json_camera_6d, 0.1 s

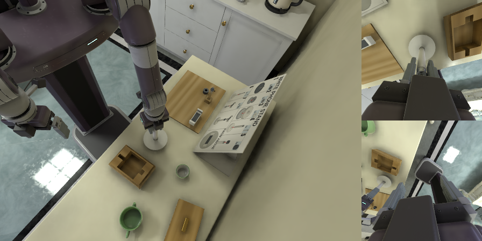R -396 37 615, -9 45 89, -100 -3 -8, 94. L -103 30 831, -10 45 89, -89 36 -28, 31. Base. Camera 1694, 9 -45 -89
{"right": {"position": [-0.396, 0.037, 0.615], "rotation": [0.012, 0.891, -0.454, -0.996, -0.029, -0.084], "gripper": 0.094}, "left": {"position": [-0.103, 0.030, 0.831], "rotation": [0.442, 0.819, -0.365, -0.892, 0.358, -0.276], "gripper": 0.031}, "base": [0.000, 0.000, 0.000]}

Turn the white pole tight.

{"right": {"position": [-0.396, 0.037, 0.615], "rotation": [0.012, 0.891, -0.455, -0.996, -0.030, -0.085], "gripper": 0.094}, "left": {"position": [-0.103, 0.030, 0.831], "rotation": [0.819, 0.543, -0.184, -0.565, 0.711, -0.419], "gripper": 0.031}, "base": [0.000, 0.000, 0.000]}
